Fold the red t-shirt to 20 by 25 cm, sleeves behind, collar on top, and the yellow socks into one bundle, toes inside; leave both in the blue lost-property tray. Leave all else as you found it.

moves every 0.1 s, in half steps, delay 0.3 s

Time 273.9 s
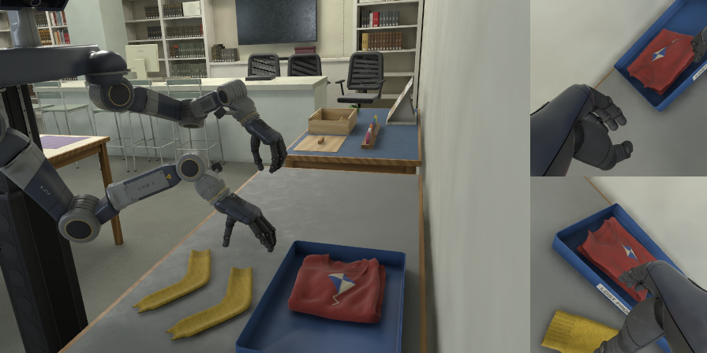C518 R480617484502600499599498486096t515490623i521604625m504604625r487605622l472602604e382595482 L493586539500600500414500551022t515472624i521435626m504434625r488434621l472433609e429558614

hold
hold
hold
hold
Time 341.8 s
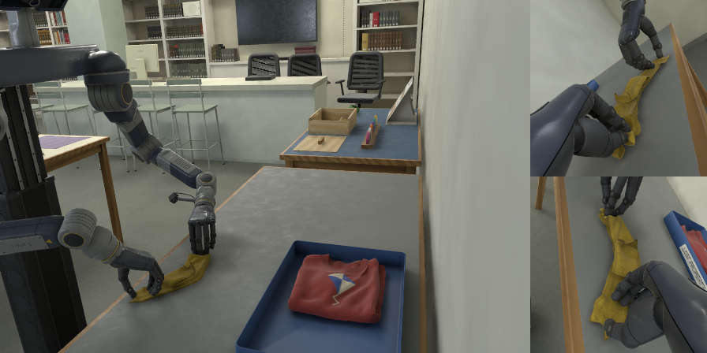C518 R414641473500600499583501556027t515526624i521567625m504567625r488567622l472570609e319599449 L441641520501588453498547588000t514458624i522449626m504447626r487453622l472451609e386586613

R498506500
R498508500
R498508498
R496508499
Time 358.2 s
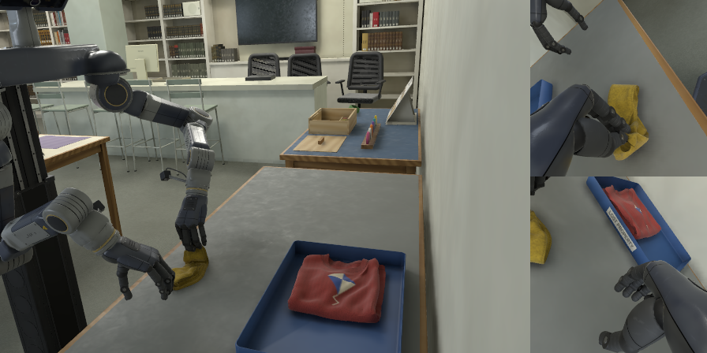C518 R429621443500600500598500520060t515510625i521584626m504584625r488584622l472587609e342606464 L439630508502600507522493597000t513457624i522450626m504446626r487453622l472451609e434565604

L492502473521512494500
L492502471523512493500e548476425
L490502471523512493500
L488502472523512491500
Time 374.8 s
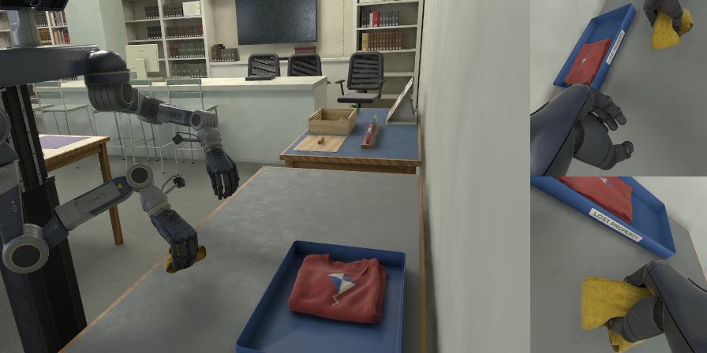C518 R441629487499600500582501443011t515532625i521558626m504557625r487552622l472554610e353606468 L456610554500600500451500587023t515473625i521434626m504434625r487433622l472431609e390556632

Rt500503499i500497499l500499500
R500498498
R503496493
R509492486500498500500
R518488478
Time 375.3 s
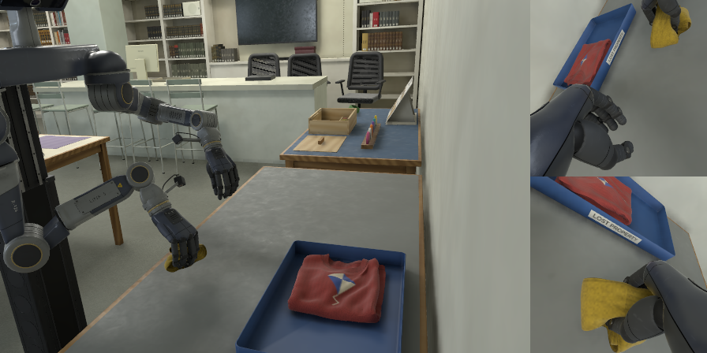C518 R441628486499600500582501443009t515533625i521557626m504556626r487551622l472553610e354606468 L456610554500600500451500587023t515473625i521434626m504434625r487433622l472431609e390556632

R526484470500496498500
R532482465
R537480462500496500500
R538482457500496500500
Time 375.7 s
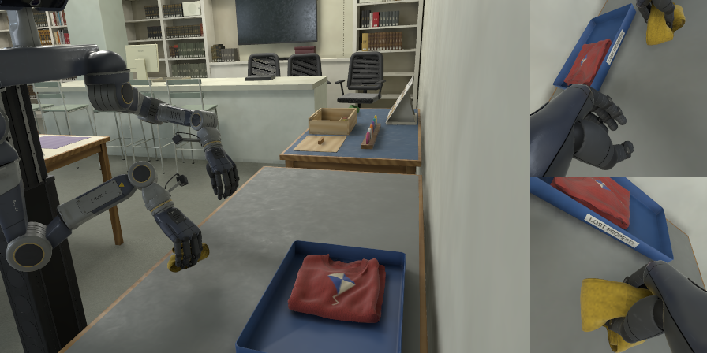C518 R444626483499600500583501444009t515532625i521557625m504556626r487550622l472552610e355606469 L456610554500600500451500587023t515473625i521434626m504434625r487433622l472431609e390556632

R538482457500494498500
R538486457500494498500
R538488457500496498500
R539490459500496498500
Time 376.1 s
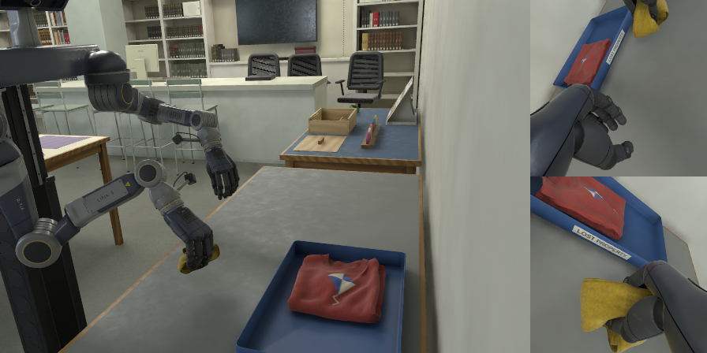C518 R453623474499600500585501447009t515532625i521557625m504556626r487551622l472552610e361605471 L456610554500600500451500587023t515473625i521434626m504434625r487433622l472431609e390556632

R539494459500496498500
R538496457500496498500
R538496457500496498500
R538496457500496498500
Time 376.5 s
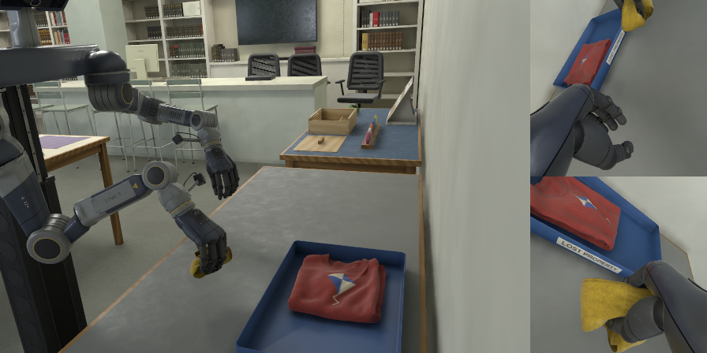C518 R462620465500600500587500450009t515532625i521557625m504556626r487550622l472552610e367603473 L456610554500600500451500587023t515473625i521434626m504434625r487433622l472431609e390556632

R540498457500496498500
R540498457500496498500
R538498457500496498500
R538498457500496498500
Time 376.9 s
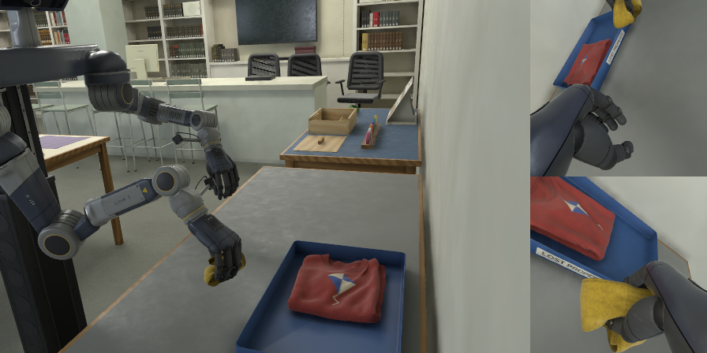C518 R470620458500600500588500453009t515532625i521557625m504556626r487550622l472552610e375601473 L456610554500600500451500587023t515473625i521434626m504434625r487433622l472431609e390556632

R540496457499496496500
R540496457499496496500
R540498459498496498500
R540500459498496498500
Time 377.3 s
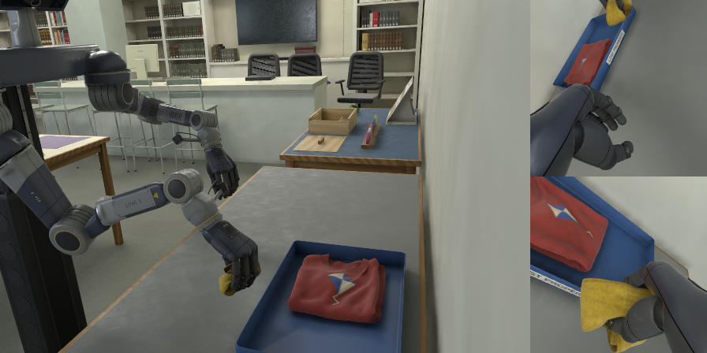C518 R480620447501600499590499456009t515532625i521557625m504556626r487550622l472552610e383597471 L456610554500600500451500587023t515473625i521434626m504434625r487433622l472431609e390556632

R541498461500494498500
R545500460500494498500
R549504461500496498500e543466483
R549512461499496496500e543464481
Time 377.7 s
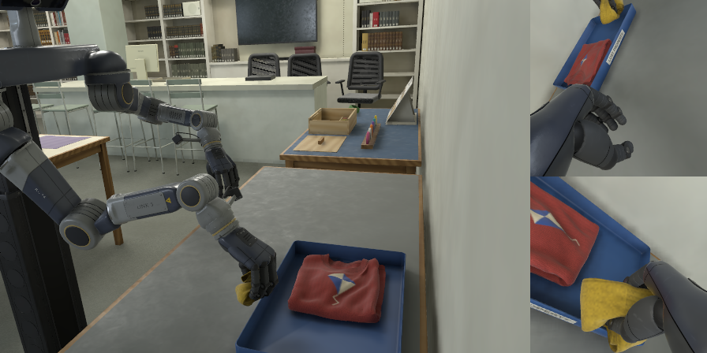C518 R490620438502600498591498459009t515533625i521557625m504556626r487550622l472552610e392592468 L456610554500600500451500587023t515473625i521434626m504434625r487433622l472431609e390556632

R548518464499496496500
R537522470499496496500
R523526481500496498500
R511536492 L496498499
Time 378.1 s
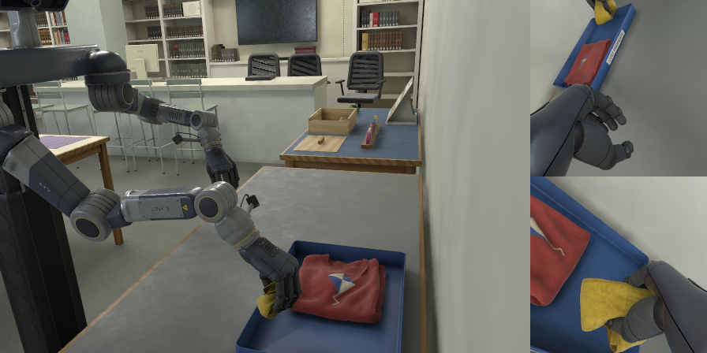C518 R501622430503600498593497462009t515533625i521557625m504556626r487550622l472552610e401585464 L456610554500600500451500587023t515473625i521434626m504434625r487433622l472431609e390556632

R503546495
R500552498500500498500
R498548498
R498540498
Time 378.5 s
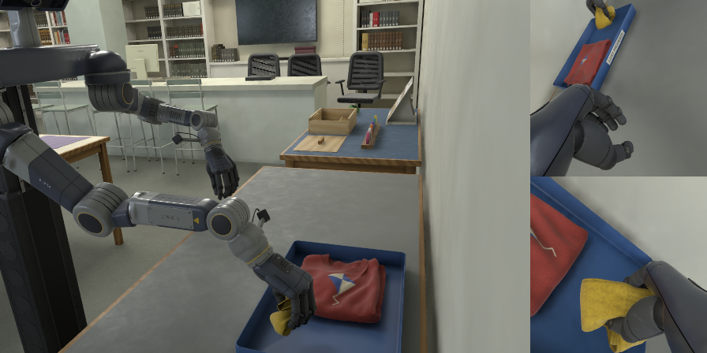C518 R507629426504600498593496464009t515533625i521557625m504556626r487550622l472552610e405580459 L456610554500600500451500587023t515473625i521434626m504434625r487433622l472431609e390556632

R498528498
R498514498
hold
hold
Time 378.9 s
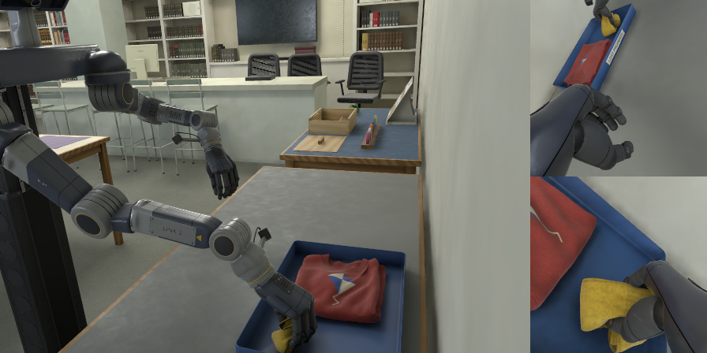C518 R507639426504600498593495465009t515533625i521557625m504556626r487550622l472552610e405580458 L456610554500600500451500587023t515473625i521434626m504434625r487433622l472431609e390556632

Rt500502500i500499500m500500499r500501500l500501500
Rt499492502i500510503m500511502r499511502l497511502
Rt499473502i500530503m500527503r499533503l495530502
Rt500463500i500537501m500538501r500546500l497542496
Rt501464498i500531498m500535498r501535499l502533494
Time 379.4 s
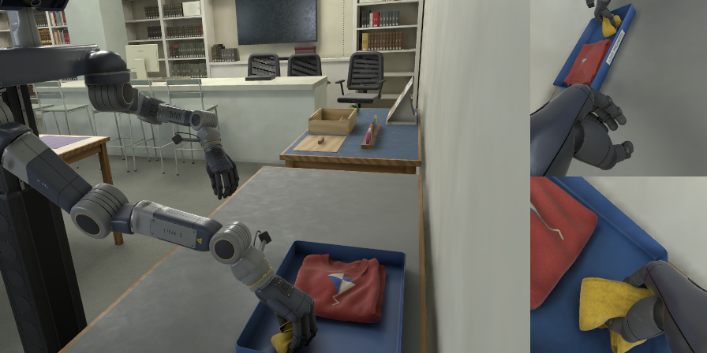C518 R507640426504600498593495464010t516533625i521557626m504557625r487551622l472553610e405580457 L456610554500600500451500587023t515473625i521434626m504434625r487433622l472431609e390556632

Rt501471494i500519496r502518498
Rt501480494r501510498l504508497
Rl501507496
Rt500494498r500504498
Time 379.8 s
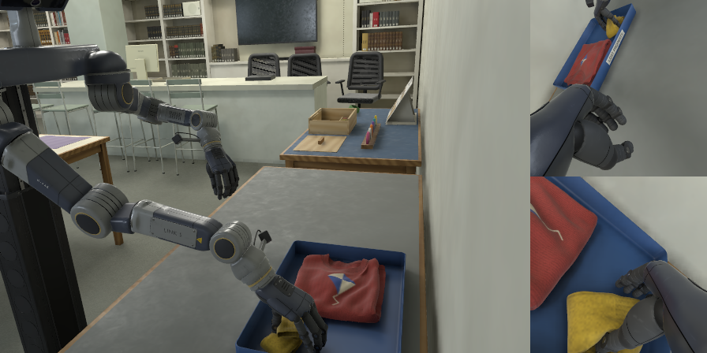C518 R507640426504600498593495464078t515501626i521593628m504593627r487593624l469591609e406580457 L456610554500600500451500587023t515473625i521434626m504434625r487433622l472431609e390556632

Rt499499500l500504498
Rt499507503l501500500
Rt499509504
Rt500509503l500501500
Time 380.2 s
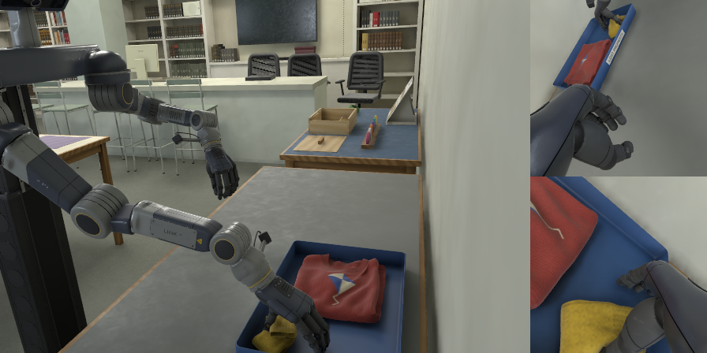C518 R507640426504600498593495464096t516481621i521598627m504602626r488603622l472600604e405580457 L456610554500600500451500587023t515473625i521434626m504434625r487433622l472431609e390556632

Rt500506502l499500500
Rt500504502
Rt500504501l500501500
hold
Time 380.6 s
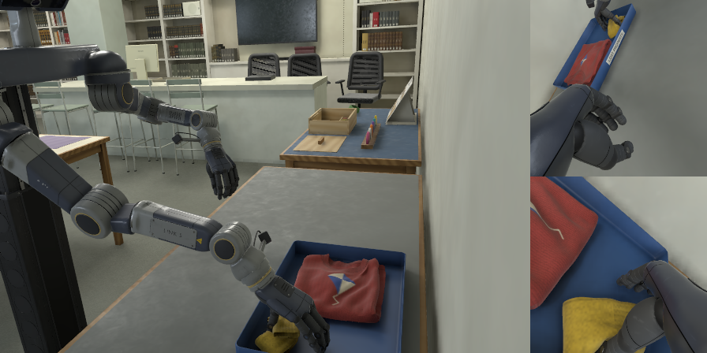C518 R507640426504600498593495464096t515489623i521598627m504602626r488603621l472601604e405580457 L456610554500600500451500587023t515473625i521434626m504434625r487433622l472431609e390556632

Rt500503501l500501500
hold
hold
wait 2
Rt501503501
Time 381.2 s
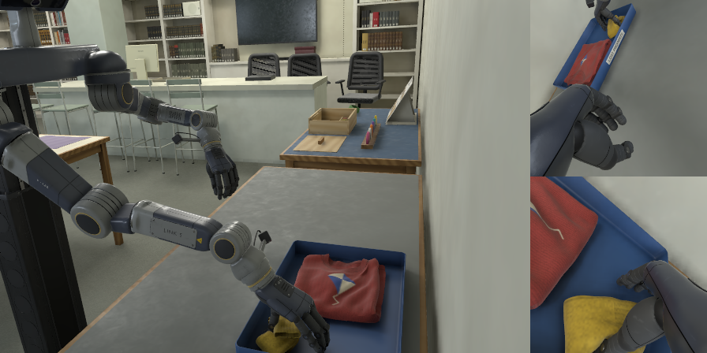C518 R507640426504600498593496464094t515491624i521598627m504602626r488603621l472602604e406580457 L456610554500600500451500587023t515473625i521434626m504434625r487433622l472431609e390556632

hold
hold
hold
hold
hold
Rt500502501
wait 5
R498490498t501501501
R498480498
R496468501
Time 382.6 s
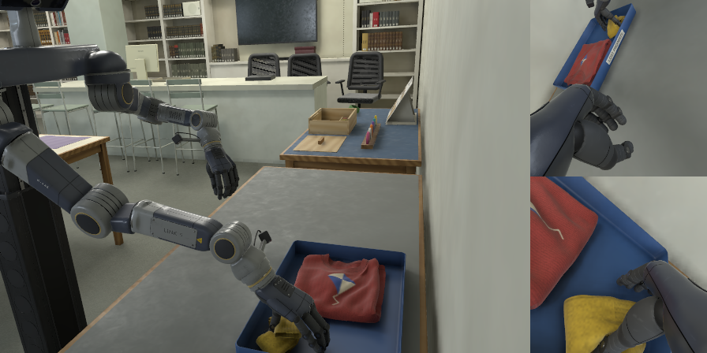C518 R507640426504600498593496464093t515492624i521598627m504602626r488603621l472601604e406580457 L456610554500600500451500587023t515473625i521434626m504434625r487433622l472431609e390556632

R494456501t500498500
R494446501
R492442500t499499500
R492444500
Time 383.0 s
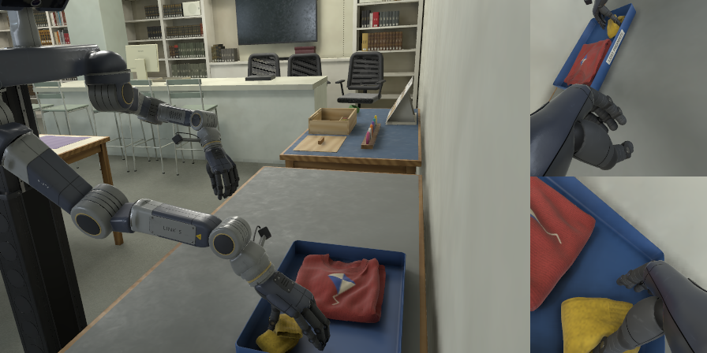C518 R507636426504600498593495464092t516493625i521598627m504602626r488603621l472601604e405581458 L456610554500600500451500587023t515473625i521434626m504434625r487433622l472431609e390556632

R492452500
R494462499
R494474499
R496486499
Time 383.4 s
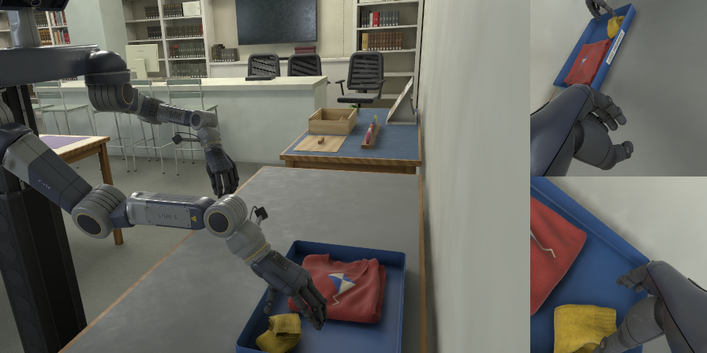C518 R506625426505600498593495464093t515492624i521598627m504602626r488603621l472601604e405581460 L456610554500600500451500587023t515473625i521434626m504434625r487433622l472431609e390556632

hold
hold
hold
hold
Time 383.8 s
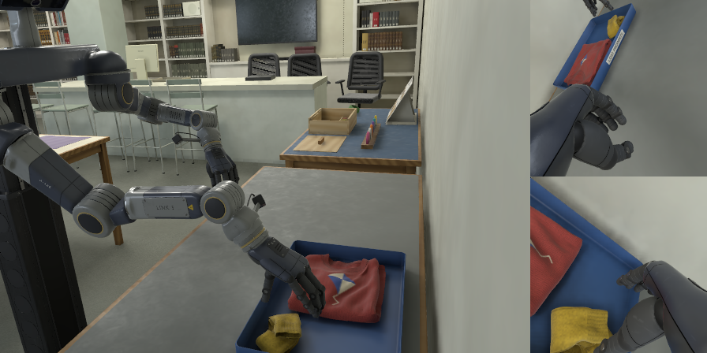C518 R505619427504600498593495464093t515492624i521598627m504602626r488603621l472601604e405581460 L456610554500600500451500587023t515473625i521434626m504434625r487433622l472431609e390556632

hold
R496498499
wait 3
R497498496500504500500
R497498495500510500500
R494498493500516500500
R492498493500520500500
